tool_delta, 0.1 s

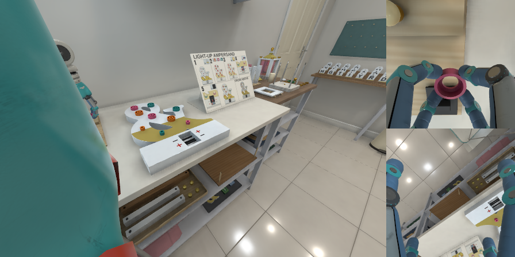R 186 -65 120, 0 100 0, -62 0 78, 126, tips 0 -73 123, 72 0 123, 0 72 123, -72 0 123. L -411 243 445, -1 100 1, 15 -1 99, 31, tips 0 22 123, 22 0 122, 0 -23 123, -23 0 123. Base. Head 52 34. Camera 318, 0 57 83, 100 0 0

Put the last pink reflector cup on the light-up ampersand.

R500500500 L457507478500500500486t500491496i488500495m500514495r513500495 E499499
